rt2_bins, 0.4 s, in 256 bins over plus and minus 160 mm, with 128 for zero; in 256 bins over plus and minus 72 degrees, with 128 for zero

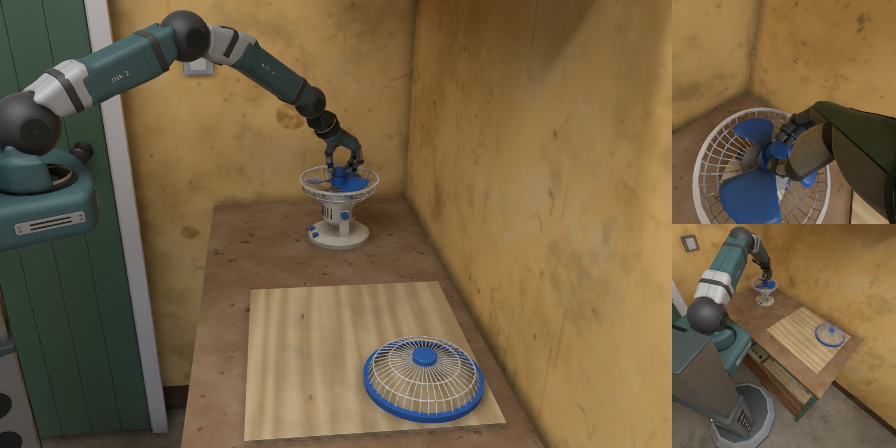R 795 132 202, 0 31 -95, 96 -28 -9, 28, tips 14 26 124, 24 69 125, 6 69 124. Base. Camera -33 -1189 777, 47 77 -43, 85 -52 1

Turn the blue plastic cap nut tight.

0 127 130 128 80 133 199 181 128 128 128 128 128 128 128 128 128 128 128 128
